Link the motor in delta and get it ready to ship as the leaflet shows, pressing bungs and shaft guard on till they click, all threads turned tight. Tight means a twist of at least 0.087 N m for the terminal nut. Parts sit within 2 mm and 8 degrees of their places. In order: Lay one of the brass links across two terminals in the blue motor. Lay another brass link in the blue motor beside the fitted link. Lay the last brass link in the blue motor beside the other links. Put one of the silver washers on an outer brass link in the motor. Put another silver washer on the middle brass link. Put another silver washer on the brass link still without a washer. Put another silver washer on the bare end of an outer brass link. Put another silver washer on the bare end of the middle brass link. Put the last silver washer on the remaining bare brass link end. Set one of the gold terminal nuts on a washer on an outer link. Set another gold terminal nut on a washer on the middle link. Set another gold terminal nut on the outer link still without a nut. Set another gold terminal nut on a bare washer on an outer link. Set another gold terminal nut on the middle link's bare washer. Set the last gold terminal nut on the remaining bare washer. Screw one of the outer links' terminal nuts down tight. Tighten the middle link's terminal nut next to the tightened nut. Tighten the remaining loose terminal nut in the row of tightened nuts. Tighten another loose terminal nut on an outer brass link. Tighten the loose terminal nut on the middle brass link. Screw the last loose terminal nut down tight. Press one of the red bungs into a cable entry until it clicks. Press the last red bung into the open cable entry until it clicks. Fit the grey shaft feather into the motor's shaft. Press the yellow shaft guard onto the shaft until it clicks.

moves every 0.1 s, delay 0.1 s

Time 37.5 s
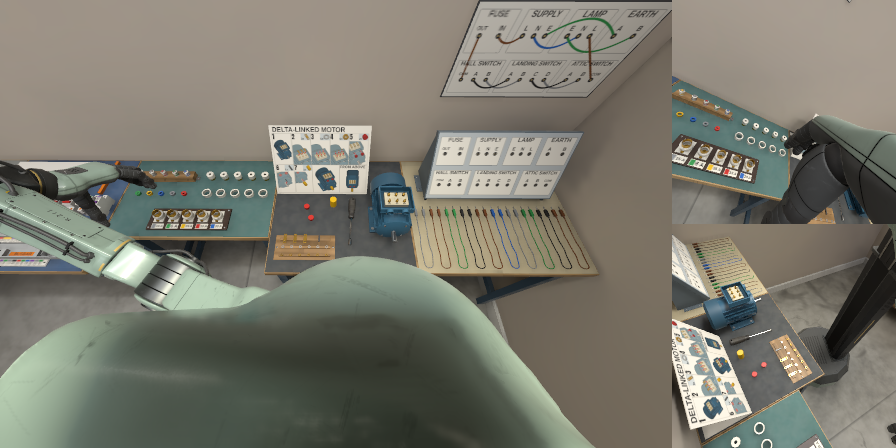C562 R360631338500600500531500595115t519487648i527625649m505626650r484626645e425614278

hold
B495500500
B484500500
B472500500
B466500500
B470500500
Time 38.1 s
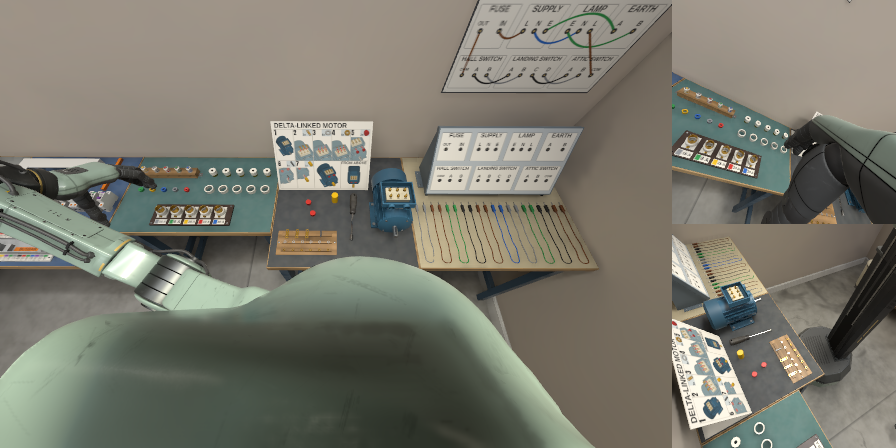C562 R360631337500600499531501595115t519487648i527625649m505626650r484626645e425614279

B482500500
hold
hold
hold
hold
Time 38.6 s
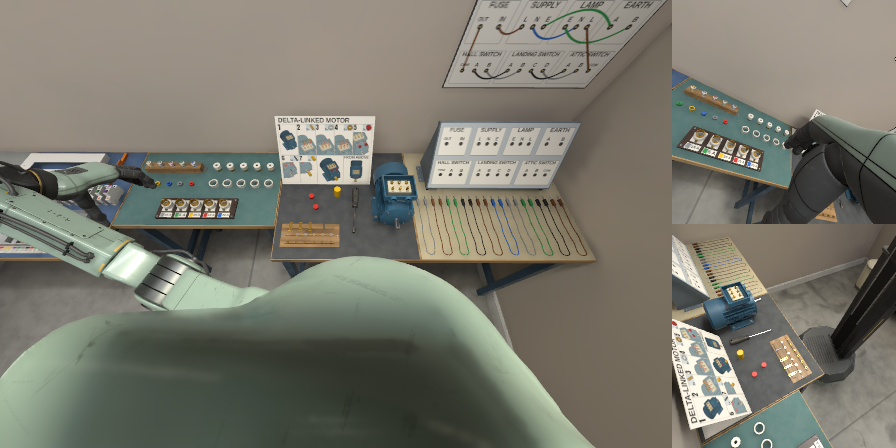C562 R360631337500600500531500595115t519487648i527625649m505626650r484626645e424614277

hold
hold
hold
hold
hold
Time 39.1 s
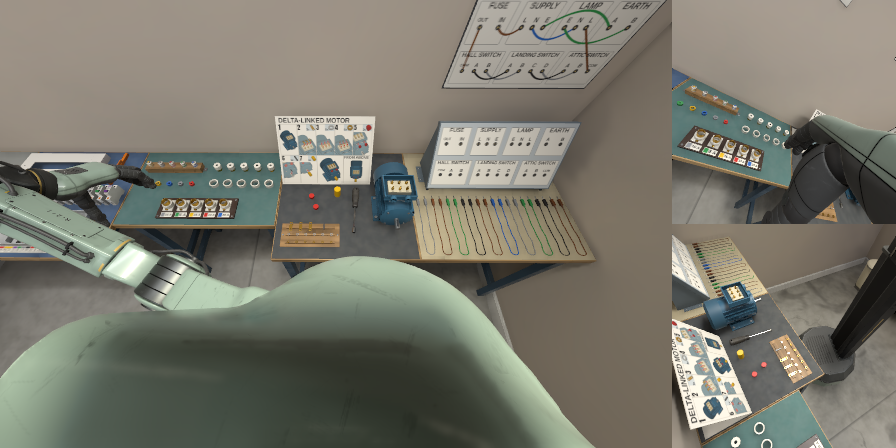C562 R360631338500600500531500595115t519487648i527625649m505626650r484626645e425614278

hold
Rm500498500
Ri497500500m500477498r500488501
Ri495500500m501448482r500451492
Ri493500499m502436455r502430465
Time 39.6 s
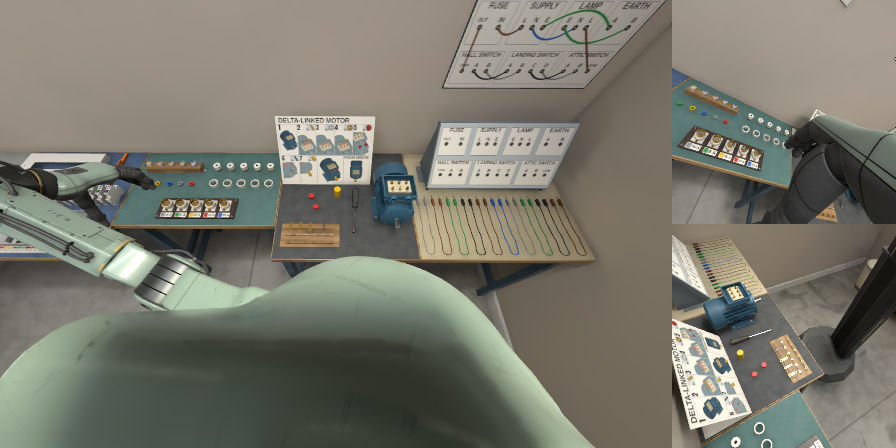C562 R360631338500600500531500595112t519487648i526625649m505611649r484618646e425614278

Rm502454450r503440438
Rm502480464r504472445
Rm501495486
Rm500498492r500500491
Ri500501500m500500494
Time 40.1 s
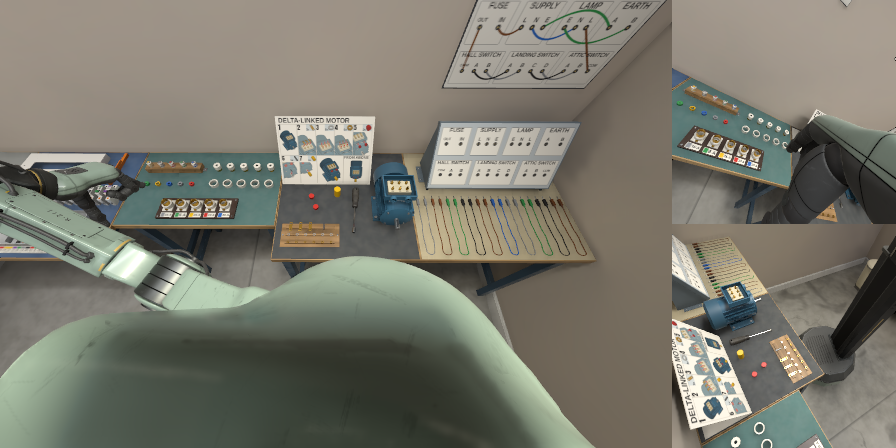C562 R360631338500600500531500595081t520487647i520621650m508553595r487548581e425614278

R502502502500501500500t500503501i500497500m500500496
R505505504500503500500t500507501i500494500
R508508506500504500500t500510501i500491500
R509509508499504500500t500511500i500490500
R511511510499505501500t500510500i500490500
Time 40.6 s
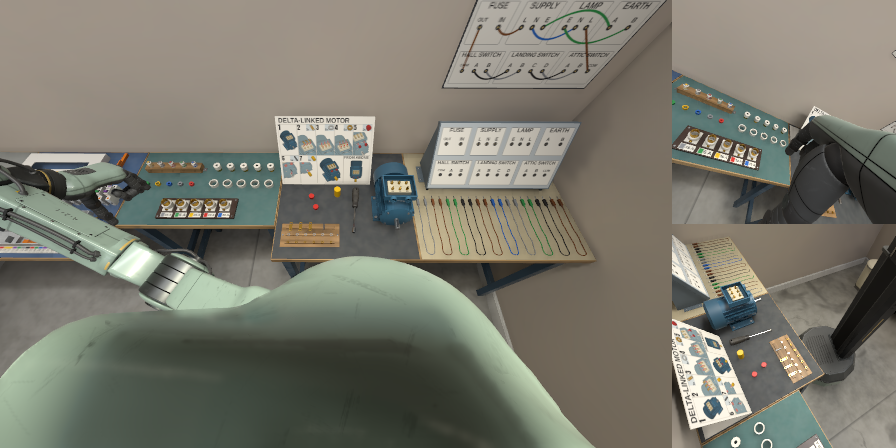C562 R363633340500600500535500594067t520496649i520612650m508553590r487548580e426615279

R514515513499507501500t500510500i500489498
R517519515499508501500t500510500i500489492
R519520516500509500500t500510495i501490486
R520521517500509500500t501511488i502491483
R521521517499510501500t501510484i502492488
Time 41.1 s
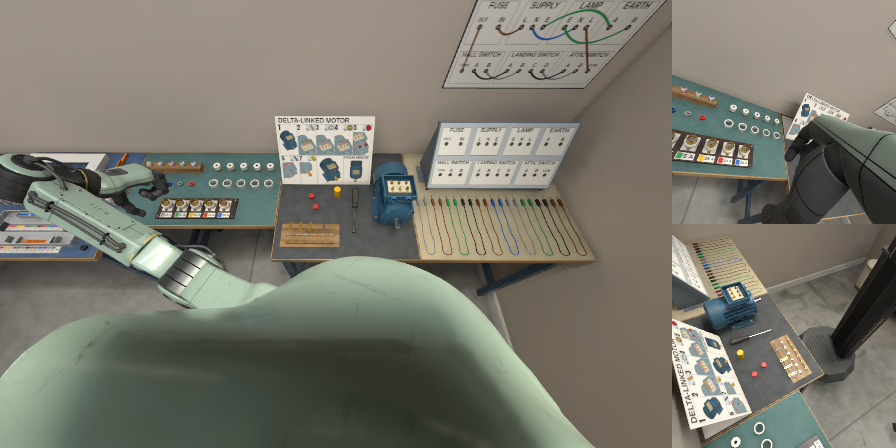C562 R371643347499600498549502587041t520513646i521593639m508553590r487548580e430619283

R522522516499510501500t501507487i501491495
R523522515499510500500t501507491i501490499
R524523515500511500500t501508495i501489500
R525523515500511500500t501510498i501495500
R527523515499511500500i501495500
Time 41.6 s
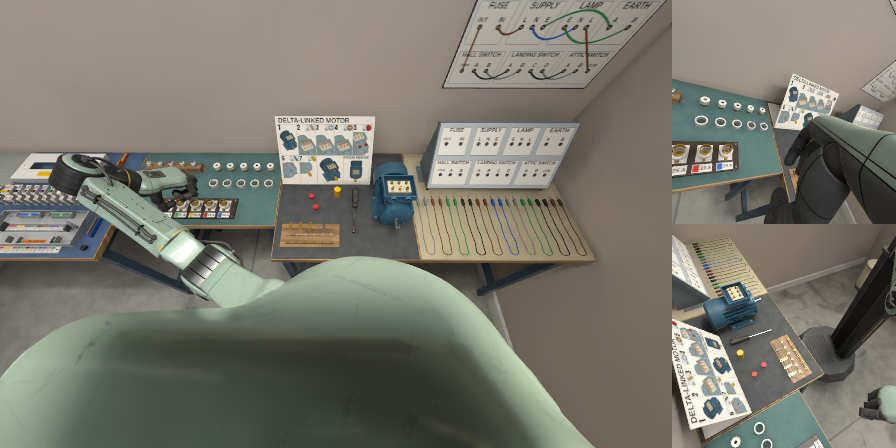C562 R384656356497600497565504576020t522526629i523579631m508552590r487548580e437624287

R528523514499512500500t500506500
R528524513500512500500t500507500i500497500
R529525512500512500500t500500499i500496499m500500499r500500499
R531525511500512500500t501508496i502488495m500500497r500500497
R532525511500512500500t500499500i500500501m501500500r500501500
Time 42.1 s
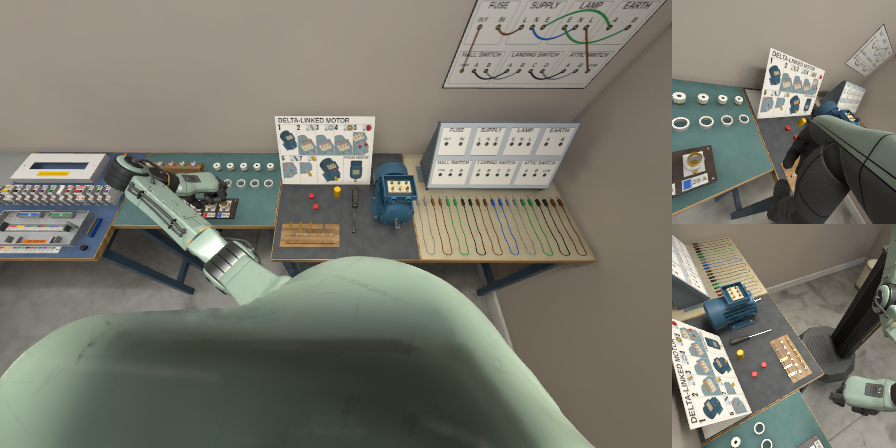C562 R399669364496600497580505559009t522535629i524573630m508552589r487548580e445629292

R533526510500513500500t500502501i500503502m500500501r500500501
R534525509500513499500
R535526507500513499500
R535525506500514499500t500501500
R537526504500514499500
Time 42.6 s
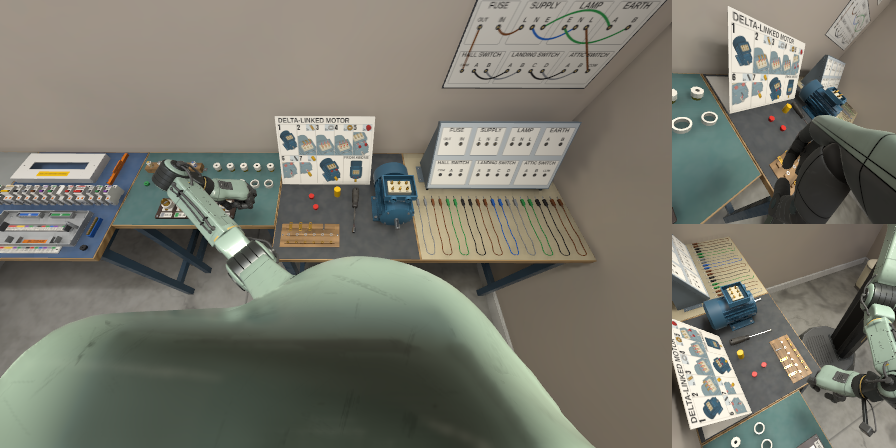C562 R418684369496600498593505537006t523538629i524574631m508552589r487548580e454634294

R538526503500514499500
R539527502500514499500
R539526501501514498500
R539526498500515498500
R539526497500515498500
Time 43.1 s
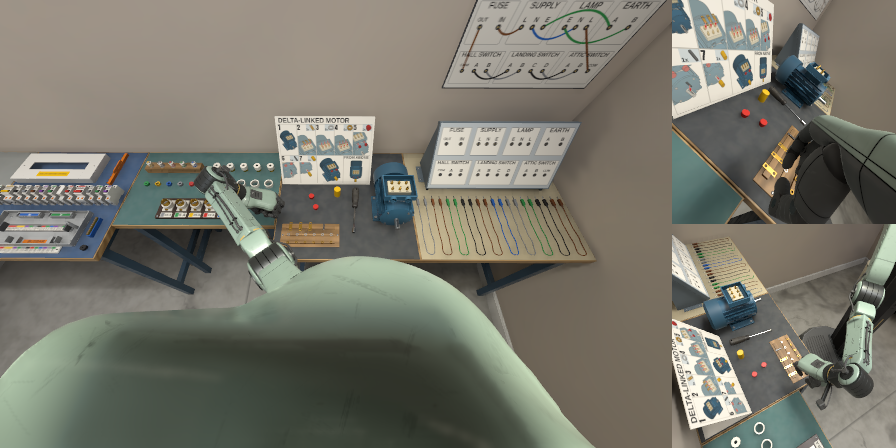C562 R439698370498600499599502511006t523538629i524574631m508552589r487548580e463640295

R536526497500513498500
R530524497501511498500
R519521498501507499500
R508518499
R501511499
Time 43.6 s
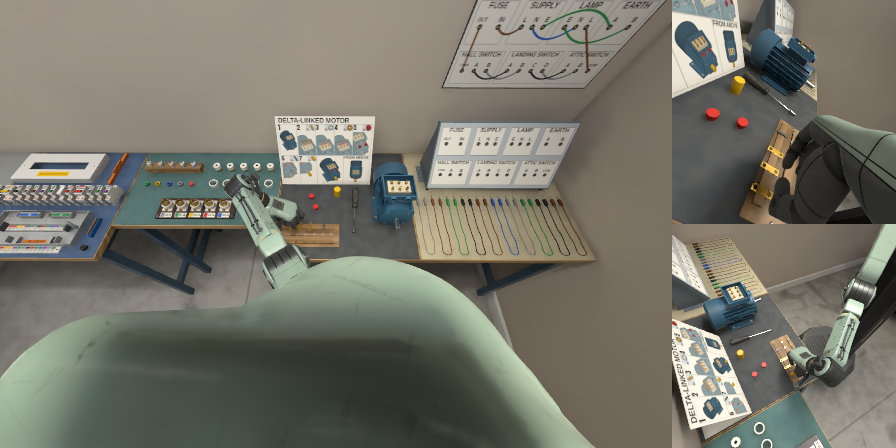C562 R455712369500600500600500491006t523538629i524574631m508552589r487548580e471643296

hold
R500500500500500500500
hold
hold
R497506501
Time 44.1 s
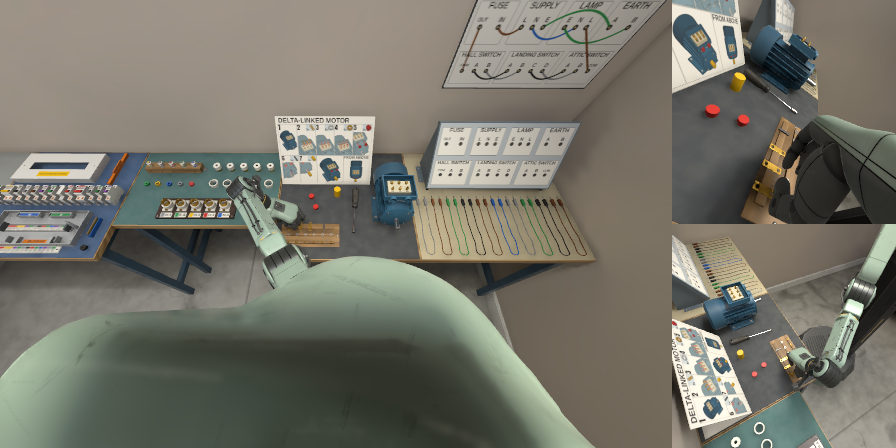C562 R455714368500600500600500491006t523538629i524574631m508552589r487548580e471643296

R492515502
R490519502
R490518502500501500500
R494512501
R498504501
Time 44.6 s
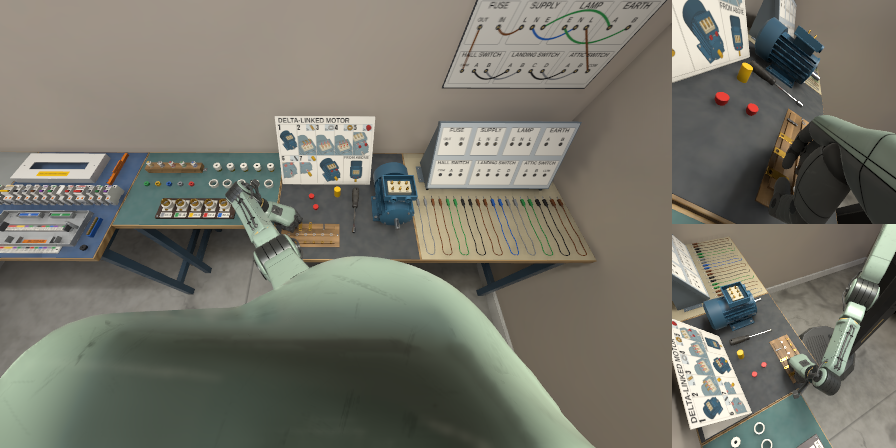C562 R451722369500600500599500490006t523538629i524574631m508552589r487548580e467638300

hold
hold
hold
R501501500
R503502499
R505503499
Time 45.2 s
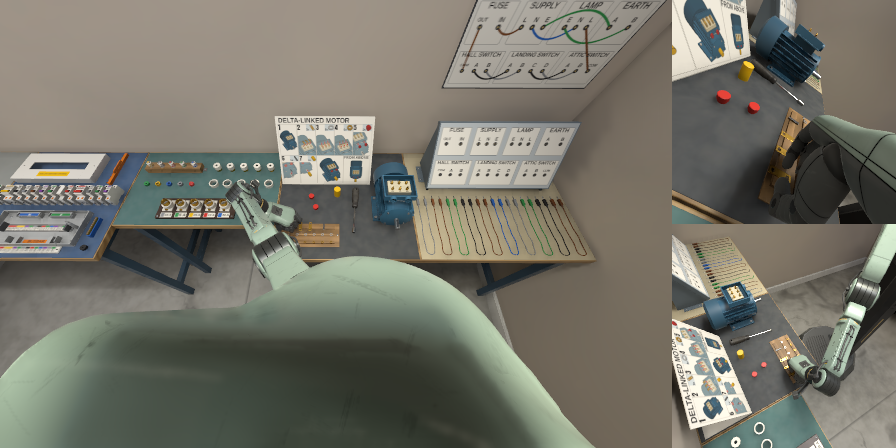C562 R451722370500600500599500490006t523538629i524574631m508552589r487548580e466637301

R505503499
R503503500
R501502500
R500502500
R500502500
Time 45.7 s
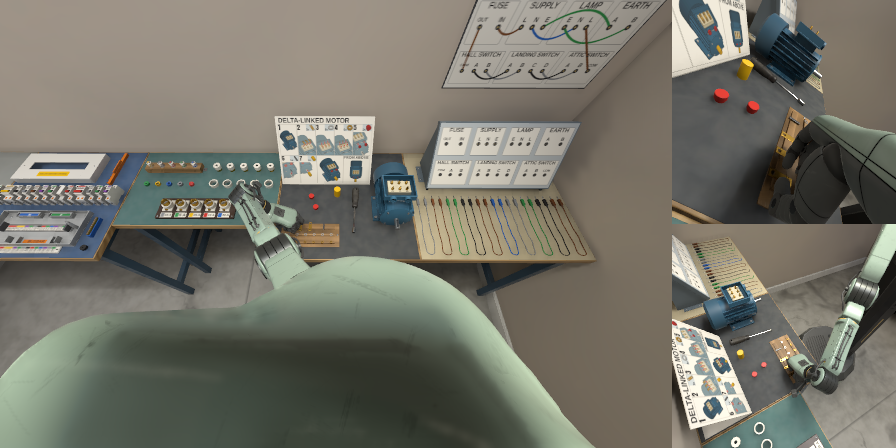C562 R453724369500600500599500490006t523538629i524574631m508552589r487548580e467638301

R500502500
R500502500
hold
R500502500
R500502500
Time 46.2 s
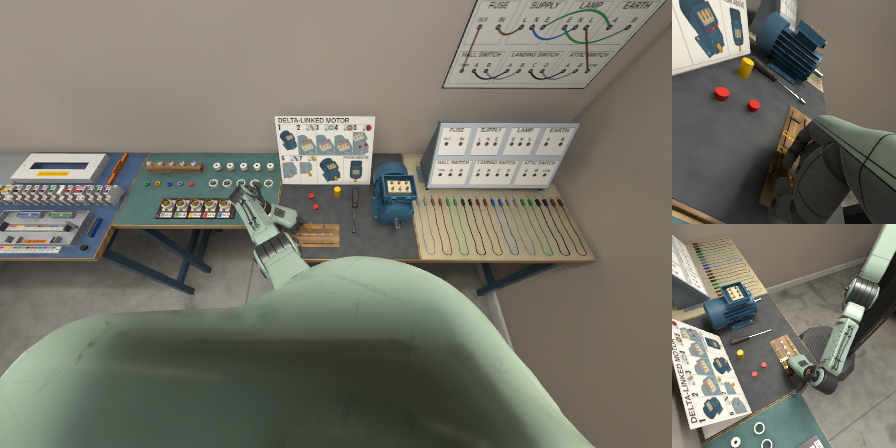C562 R453725369500600500599500490006t523538629i524574631m508552589r487548580e467637301

R500502500
R500502500
R500502500
R500503500i499501500
R500503500i499501500
